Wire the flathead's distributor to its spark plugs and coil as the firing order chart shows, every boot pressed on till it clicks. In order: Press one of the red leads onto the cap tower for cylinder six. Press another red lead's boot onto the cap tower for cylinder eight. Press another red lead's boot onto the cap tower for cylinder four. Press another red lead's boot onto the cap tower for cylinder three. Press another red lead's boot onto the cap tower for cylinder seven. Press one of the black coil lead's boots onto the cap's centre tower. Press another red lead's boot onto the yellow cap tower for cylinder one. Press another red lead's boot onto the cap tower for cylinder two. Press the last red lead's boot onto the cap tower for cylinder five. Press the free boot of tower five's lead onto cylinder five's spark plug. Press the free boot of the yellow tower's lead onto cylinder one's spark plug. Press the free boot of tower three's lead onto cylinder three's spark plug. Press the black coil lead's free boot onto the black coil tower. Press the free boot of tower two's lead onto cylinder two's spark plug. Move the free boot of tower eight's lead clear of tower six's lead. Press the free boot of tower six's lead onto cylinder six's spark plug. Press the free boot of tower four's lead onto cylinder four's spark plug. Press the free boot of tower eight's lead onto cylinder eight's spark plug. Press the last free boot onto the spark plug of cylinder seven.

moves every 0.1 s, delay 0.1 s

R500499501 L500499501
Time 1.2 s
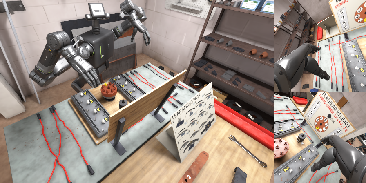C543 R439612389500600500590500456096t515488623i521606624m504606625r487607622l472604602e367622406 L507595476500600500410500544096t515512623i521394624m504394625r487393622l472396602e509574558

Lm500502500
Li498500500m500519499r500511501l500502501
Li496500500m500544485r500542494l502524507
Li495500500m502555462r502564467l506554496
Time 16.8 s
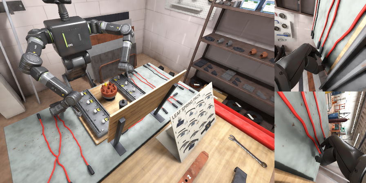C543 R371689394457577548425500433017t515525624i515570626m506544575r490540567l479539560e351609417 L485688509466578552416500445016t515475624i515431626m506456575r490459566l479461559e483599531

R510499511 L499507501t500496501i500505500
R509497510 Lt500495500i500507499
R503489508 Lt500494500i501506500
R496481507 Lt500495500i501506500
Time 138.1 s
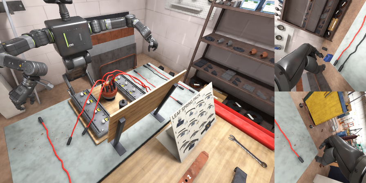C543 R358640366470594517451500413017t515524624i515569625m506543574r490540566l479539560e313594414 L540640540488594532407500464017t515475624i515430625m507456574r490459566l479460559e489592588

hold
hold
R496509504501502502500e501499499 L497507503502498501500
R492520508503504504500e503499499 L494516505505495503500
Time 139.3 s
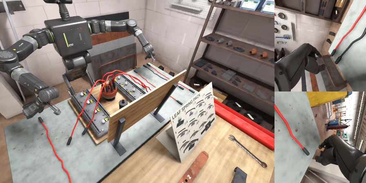C543 R349675376455578543431500427017t515524624i515569625m506543574r490540566l479539560e328607413 L533669548460576551421499439017t515475624i515430625m507456574r490459566l479460559e492604568

R500514500501501501500 L498529502507493505500
R499506501 L498520502504497502500
L499511501
L499504501
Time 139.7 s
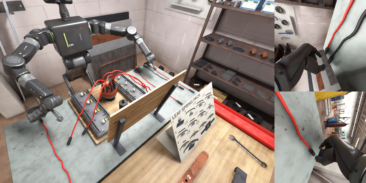C543 R349681376454577545430500428017t515524624i515569625m506543574r490540566l479539560e330609413 L532681548451568554426500432017t515475624i515430625m507456574r490459566l479460559e491612560

L499501500500500500500
hold
hold
hold
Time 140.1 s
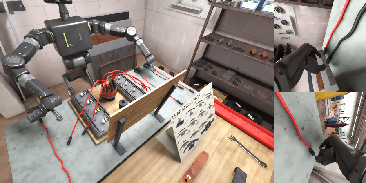C543 R349681376454577544430500428017t515524624i515569625m506543574r490540566l479539560e330609413 L532682548450568554426500432017t515475624i515430625m507456574r490459566l479460559e491612559

hold
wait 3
R498499500
hold
hold
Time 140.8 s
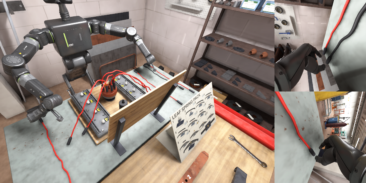C543 R349681376454577544430500428017t515524624i515569625m506543574r490540566l479539560e329609413 L532682548451568554426500432017t515475624i515430625m507456574r490459566l479460559e491612559

hold
L498505502498501498500
L497510503497502497500
L497513503
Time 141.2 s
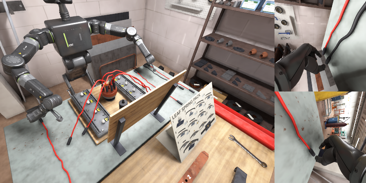C543 R349681376454577544430500428017t515524624i515569625m506543574r490540566l479539560e329609413 L532684549453570553425500433017t515475624i515430625m507456574r490459566l479460559e491612561

L498512501499501499500
L498512500
L499510500e498503496
L499506500e499501495
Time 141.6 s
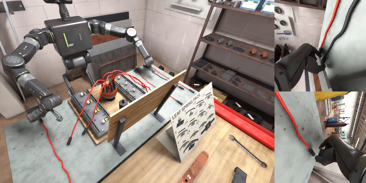C543 R349681376454577544430500428017t515524624i515569625m506543574r490540566l479539560e330609413 L531689549454571553425500434017t515475624i515430625m507456574r490459566l479460559e491615560

hold
hold
Lt500498500i500501500
Lt500495500i500504500
hold
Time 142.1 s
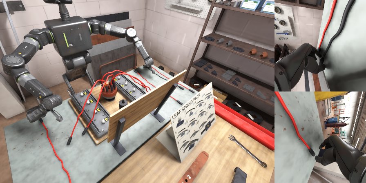C543 R349681376454577544430500428017t515524624i515569625m506543574r490540566l479539560e329609413 L531690549454571553425500434015t515474624i515431625m507456574r490459566l479460559e491615559

Li500504500
Lt500497499i500503499
Lt501487497i502512497m500500498r500500498l500500498
Lt500498500i500503500m499500500r500500501l500501500
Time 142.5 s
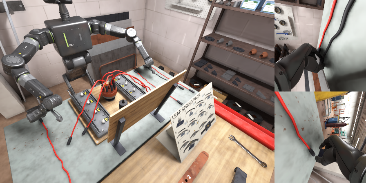C543 R349681376454577544430500428017t515524624i515569625m506543574r490540566l479539560e329609413 L531690549454571553425500434005t515468623i516438624m507456574r490459565l479460559e491615560

Lt500502501i499498501
Lt501491497i501508497m500501500r500501500l500501500
Lt503475490i504524490m500500497r500500497l500500498
Lt504465483i506533483l501500497
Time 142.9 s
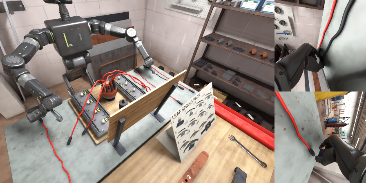C543 R349681376454577544430500428017t515524624i515569625m506543574r490540566l479539560e329609413 L531690549454571553425500434002t515465623i516439624m506457573r490460565l479461558e491615560

Lt504468485i506531485m500500497r500500497
Lm500500497r500500497l501499497
Lt504468484m500500497
L500497501m500500497r500500497l500499498
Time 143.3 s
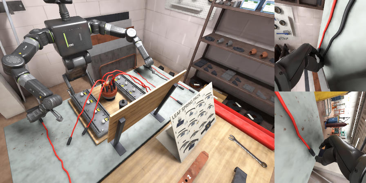C543 R349681376454577544430500428017t515524624i515569625m506543574r490540566l479539560e329609413 L531690549454571553425500434001t515465623i516440624m506456569r490460561l479460555e491615560

L500491501m500500497r500499497l500500498
L499484501
L499482500i506531484m500500497r500499497l500499498
L499484501
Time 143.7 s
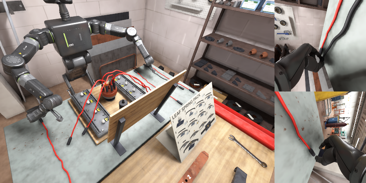C543 R349681376454577544430500428017t515524624i515569625m506543574r490540566l479539560e329609413 L532685549454571553425500434001t515464623i516440624m506456566r490459558l479460553e491612562

L499489501
L499494500m500499498r500499499l500499499
hold
hold
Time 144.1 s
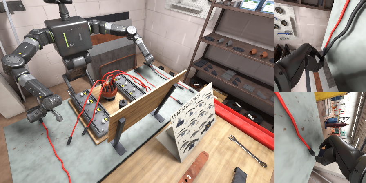C543 R349681376454577544430500428017t515524624i515569625m506543574r490540566l479539560e329609413 L532682549454571553425500434001t515464623i516440624m506455563r490458556l478459551e492611562

hold
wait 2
L494493499496499502500
L489487498493498504500
L482478496489497506500
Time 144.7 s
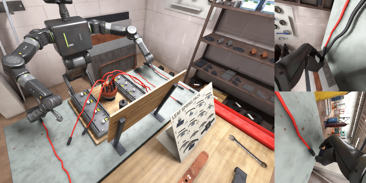C543 R349681376454577545430500428017t515524624i515569625m506543574r490540566l479539560e329609413 L530680548451572549426495433002t515464623i516440624m506455563r490458556l478459551e492609565

L477473494485496509500
L474468493483495510500
L473469493483495511500
L473468492483496511500e496488529
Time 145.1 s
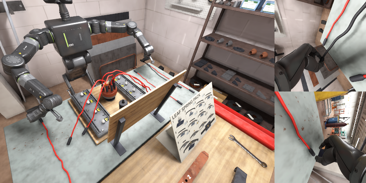C543 R349681376454577544430500428017t515524624i515569625m506543574r490540566l479539560e329609413 L519669544440574529432471433002t515464623i516440624m506455563r490458556l478459551e491603578

L473469492483496511500e495488527
L473469492483495511500
L473470493482495512500
L473470493483495512500
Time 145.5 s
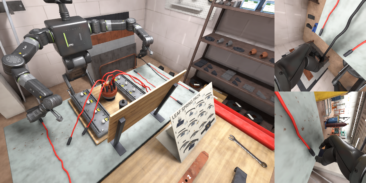C543 R349681376454577545430500428017t515524624i515569625m506543574r490540566l479539560e330609413 L508656540428569507442445440002t515464623i516440624m506455563r490458556l478458551e489600590

L473470492483495511500
L473470492483496511500
L473470492482496511500
L473470492482495511500
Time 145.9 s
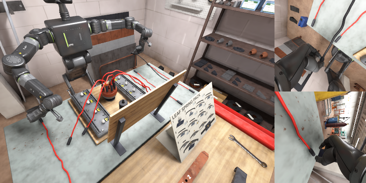C543 R349681376454577544430500428017t515524624i515569625m506543574r490540566l479539560e330609413 L497644536419557487455424453002t515464623i516440624m506455563r490458556l478458551e486599599

L473471492483495511500
L472471492483496511500
L472471491482496511500
L472471491482495511500
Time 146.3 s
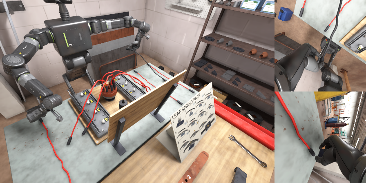C543 R349681376454577544430500428017t515524624i515569625m506543574r490540566l479539560e330609413 L485632531413538470470409471001t515464623i516440624m506455563r490458556l478458551e482599607

L472472490482495510500
L470472484482495508500
L468474476482494504500t505469485r499499499
L470481467484494496500
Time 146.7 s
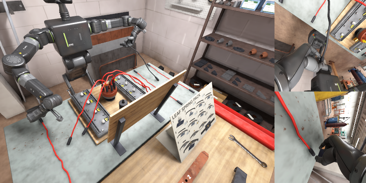C543 R349681376454577544430500428017t515524624i515569625m506543574r490540566l479539560e330609413 L473620524412520456481402493001t515464623i516440624m506455563r490458556l478458551e477600614

L473489460487494489500
L479497458491494484500
L484503459495493481500
L488506460497494480500
